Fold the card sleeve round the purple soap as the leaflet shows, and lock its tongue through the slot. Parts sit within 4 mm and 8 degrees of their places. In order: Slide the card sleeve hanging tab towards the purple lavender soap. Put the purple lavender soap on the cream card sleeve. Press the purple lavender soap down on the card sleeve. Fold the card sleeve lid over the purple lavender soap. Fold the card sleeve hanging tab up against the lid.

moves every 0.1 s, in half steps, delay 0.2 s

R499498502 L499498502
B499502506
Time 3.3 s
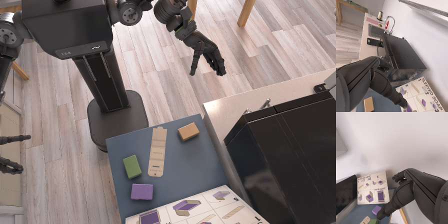C563 R398657299591541505514481403081t513490603i518589604m503590605r489590602l476588586e323695365 L531624347509546412407472476080t513510603i518411604m503411605r489410602l476412586e524596452

B497506521
L501500506 B494511539
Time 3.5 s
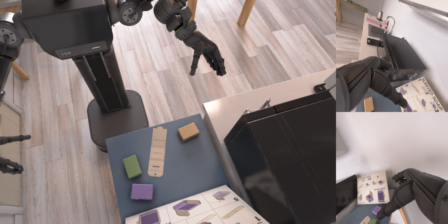C563 R399657298591541505514481403081t513490603i518589604m503590605r489590602l476588586e324695365 L531623347509546412407472476080t513510603i518411604m503411605r489410602l476412586e524596453

B492514553
B491516557
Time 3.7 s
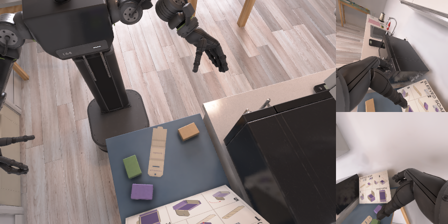C563 R406657299591540510519481404081t513490603i518589604m503590605r489590602l476588586e329695362 L536623355514546413408473471080t513510603i518411604m503411605r489410602l476412586e524596460

B492514552
B495511537
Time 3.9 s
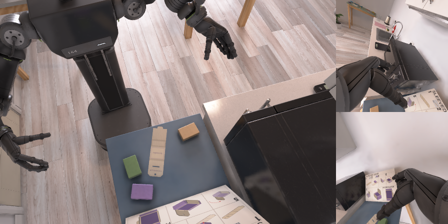C563 R421657303590541518527481406081t513490603i518589604m503590605r489590602l476588586e338695358 L546624369521546414411472463080t513510603i518411604m503411605r489410602l476412586e525596472

B498505518
hold
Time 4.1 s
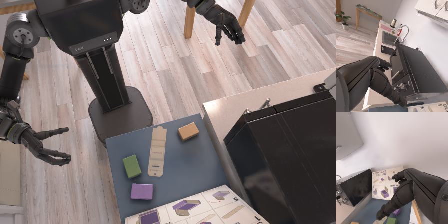C563 R432656307588541523533481408081t513490603i518589604m503590605r489590602l476588586e345695356 L553624381526546415414472458080t513510603i518411604m503411605r489410602l476412586e524596481

hold
R496500501
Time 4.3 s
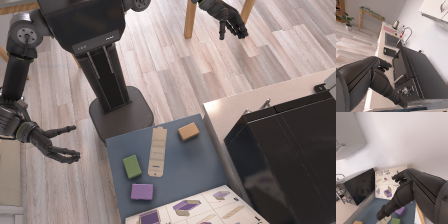C563 R433657306588541524534481408081t513490603i518589604m503590605r489590602l476588586e346695356 L553624381527546415414472458080t513510603i518411604m503410605r489410602l476412586e524596482

hold
hold
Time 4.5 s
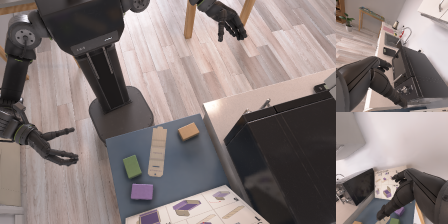C563 R432657305588541524533481408081t513490603i518589604m503590605r489590602l476588586e346695356 L552624380527546416414472457080t513510603i518411604m503411605r489410602l476412586e524596482

hold
hold
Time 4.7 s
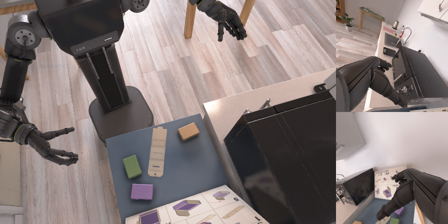C563 R433657306588541524534481408081t513490603i518589604m503590605r489590602l476588586e346695356 L553624381527546415414472458080t513510603i518411604m503410605r489410602l476412586e524596482

hold
hold
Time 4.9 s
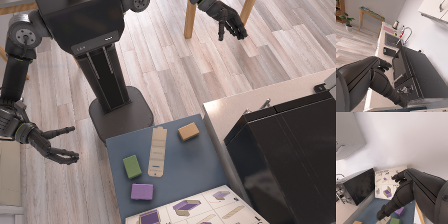C563 R433657306588541524534481408081t513490603i518589604m503590605r489590602l476588586e346695356 L553624381527546415414472458080t513510603i518411604m503410605r489410602l476412586e524596482

hold
hold
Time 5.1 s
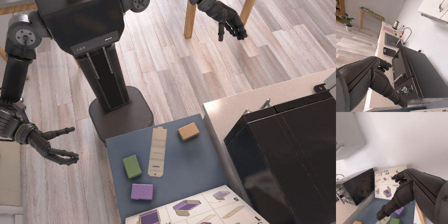C563 R433657306588541524533481408081t513490603i518589604m503590605r489590602l476588586e346695356 L553624380527546415414472458080t513510603i518411604m503410605r489410602l476412586e524596482

hold
Ri501500500r500493501l500499501
Rm501500500r500468497l501483506
Ri502500500m502500500r501447475l505457499
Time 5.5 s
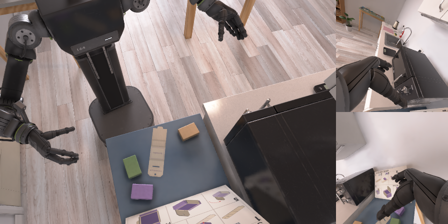C563 R433657306588541524533481408081t513490603i518589604m503590605r489590602l476588586e346695356 L553624381527546415414472458080t513510603i518411604m503411605r489410602l476412586e524596482

Rr502456458l506448476
Rr501479463l504466460
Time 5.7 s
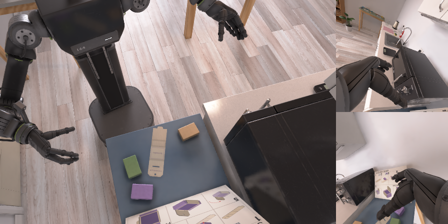C563 R433657306588541524533481408081t513490603i519589604m504590605r490567602l477576591e346695356 L553624381527546415414472458080t513510603i518411604m503411605r489410602l476412586e524596482

Rr501497481l501490468
Rr500500495l500501485
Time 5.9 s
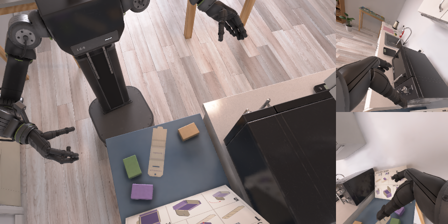C563 R433657306588541524533481408081t513490603i520589604m505590605r491534570l482535574e346695356 L553624381527546415414472458080t513510603i518411604m503410605r489410602l476412586e524596482

Rr500500498l500501497
Rr500500498l500500498 Lt504498501i500498499
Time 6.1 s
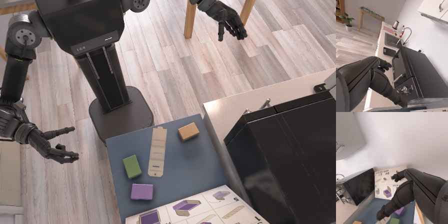C563 R433657306588541524533481408081t513489603i520589604m505590605r491534560l482533553e346695356 L553624381527546415414472458080t513510603i518411604m503411605r489410602l476412586e524596482

Lt528480501i501489495m500493499r500498499
Rr500500498 Lt548455491i503481490m500482495r499490496l498497498
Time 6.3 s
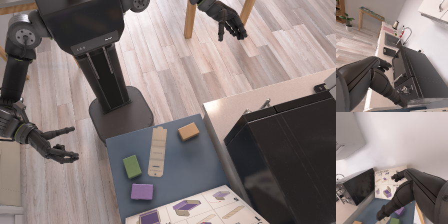C563 R433657306588541524533481408081t513489603i520589604m505590605r491534559l482533551e346695356 L553624381527546415414472458080t513510603i518411604m503411605r489410602l476412586e524596482

Rr500500498 Lt544433474i504473480m500473490r497480490l495494496
Lt512427461m500475487r497478487l492489491
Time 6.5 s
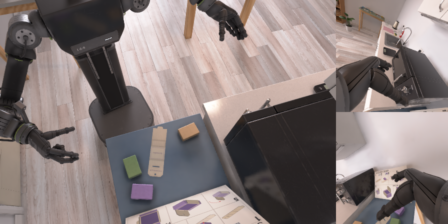C563 R433657306588541524533481408081t513489603i520589604m505590605r491534558l482533550e346695356 L553624381527546415414472458080t531500605i518405602m503406605r489408601l476412586e524596482

Lt486445468m500480486r497480485l492488488
Rr500500499 Ll495492492
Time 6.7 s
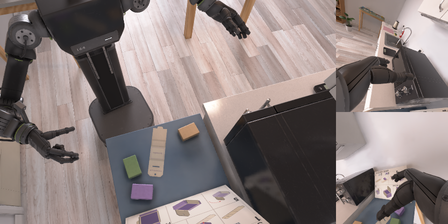C563 R433657306588541524533481408081t513489603i520589604m505590605r491534557l482533550e346695356 L553624381527546415414472458055t567456588i521389591m503387598r488394595l473408583e524596482

Lt490489494i501499499m501496496
Lt496501503i502501501m500516511r500507506l500500499
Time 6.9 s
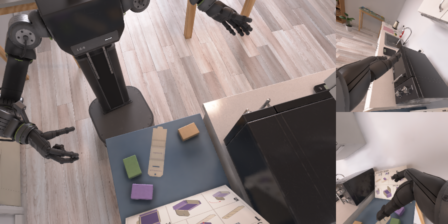C563 R433657306588541524534481408081t513489603i520589604m505590605r491534556l482533550e346695356 L553624381527546415414472458028t556420566i521384587m503375589r486382586l468401577e524596482

Lt494509511i502510508m500564516r502546519l502520512
Lt487515514i502515511m501588485r505581498l509555508
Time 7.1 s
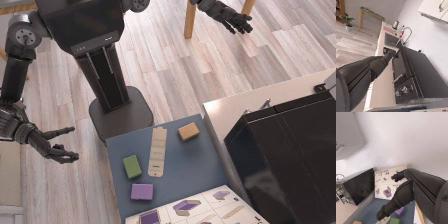C563 R433657306588541524534481408081t513489603i520589604m505590605r491534556l482533550e346695356 L553624381527546415414472458023t549415563i522385587m504374588r485379583l467399574e524596482

Lt481514511i502514509m501569455r506575462l513565480
Lt485510505i501509505r507539451l510544460
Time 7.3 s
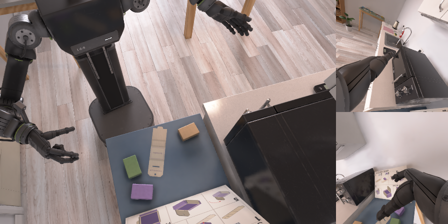C563 R433657306588541524533481408081t513489603i520589604m505590605r491534556l482533550e346695356 L553624381527546415414472458003t545421572i523392594m503418605r486410600l469412584e524596482

Lt491505502r502508470l506515468
Lt498503501i500502500m500500494l502500485
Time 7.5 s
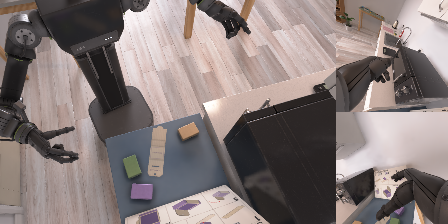C563 R433657306588541524533481408081t513489603i520589604m505590605r491534556l482533550e346695356 L553624381527546415414472458000t532430579i524403601m504466568r492467570l477465571e524596482

Lt500502500m500499495r500499495l501499494
R501500502 Li500500499l501499497
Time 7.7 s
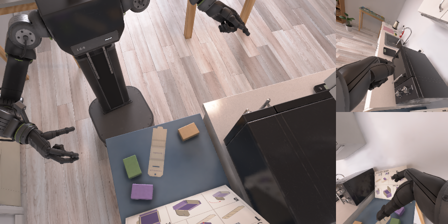C563 R433657306588541524533481408081t513489603i520589604m505590605r491534556l482533550e346695356 L553624381527546415414472458000t527432579i524407603m504467558r492469553l481470550e524596482

R510506497504500502500
R528516487510502502500e516494484
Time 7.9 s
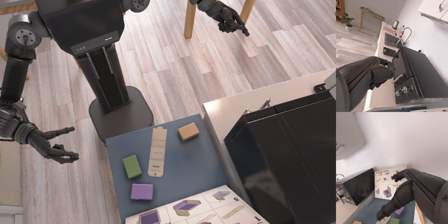C563 R433657306588541524533481408081t513489603i520589604m505590605r491534556l482533550e346695356 L553624381527546415414472458000t528434579i524409604m504466555r492468551l481469546e524596482

R553532477518506506500e525490474
R578550469525508508500e536484462
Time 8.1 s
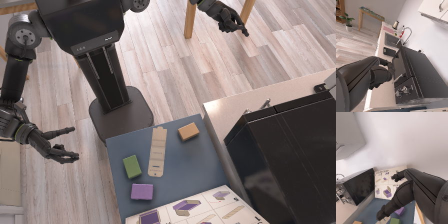C563 R433657306588541524534482408081t513489603i520589604m505590605r491534556l482533550e347695355 L553624381527546415414472458000t528434579i524411604m504466554r492468550l482468546e524596482

R600568464530512514500e547478453
R616584461529516520500e555470447
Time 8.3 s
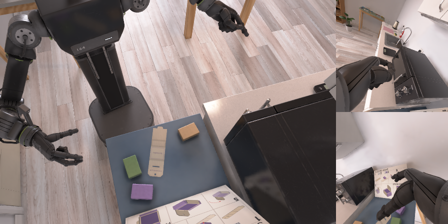C563 R438660303588541525533487406081t513489603i520589604m505590605r491534556l482533550e349694352 L553624381527546415414472457000t528434579i524411604m504466554r492468550l482468546e524596482

R623596461527522527500e561460442
R619608459520526530500e562452441
